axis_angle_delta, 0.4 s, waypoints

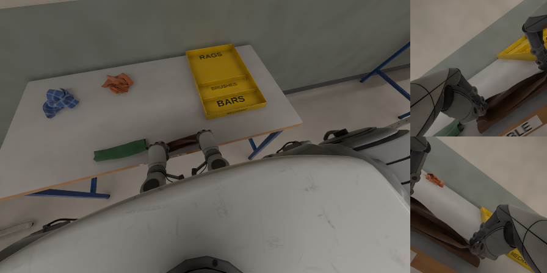R 386 -88 852, 49 0 -87, 87 -6 49, 0, tips 17 40 136, 26 53 135, 6 53 136, -11 46 60. L 384 86 861, 48 -7 -87, -87 6 -49, 0, tips 18 -44 134, 26 -50 134, 6 -51 134, -11 -46 60. Base. Camera 111 -19 1462, 42 -14 -90, -31 -95 0

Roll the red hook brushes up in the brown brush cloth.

right position: -1.1 0.1 -1.1; rotation: 0.01 -1.00 0.02 2.0; thumb: 0.3 2.2 -0.8; index: -0.3 -1.0 -0.4; middle: -0.1 -0.9 -0.5; ring: 0.0 0.0 0.0
left position: -1.3 0.1 -2.1; rotation: -0.14 -0.99 0.02 2.2; thumb: 0.5 -4.1 -2.4; index: -0.7 1.8 -1.0; middle: -0.2 1.7 -1.1; ring: 0.0 0.0 0.0
base: 0.0 0.0 0.0
